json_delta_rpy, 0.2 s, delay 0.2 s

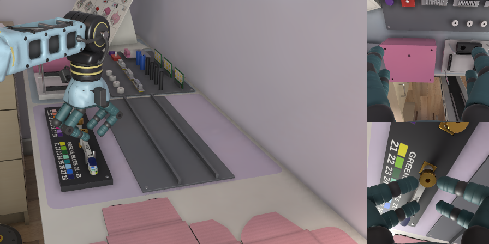R 374 -304 814, 0 0 -100, 92 40 0, 20, tips 19 -18 109, 19 18 109, -19 18 109, -19 -18 109. L 498 246 1023, 0 0 -100, 0 -100 0, 112, tips 19 66 131, 19 -66 131, -19 -66 131, -19 66 131. Base. Camera 243 -1046 1216, 38 82 -43, 92 -38 8

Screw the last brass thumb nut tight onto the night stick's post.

{"right": {"position": {"x": 2.0, "y": 7.0, "z": -0.2}, "rotation": {"roll": -0.4, "pitch": 0.0, "yaw": 23.8}}}
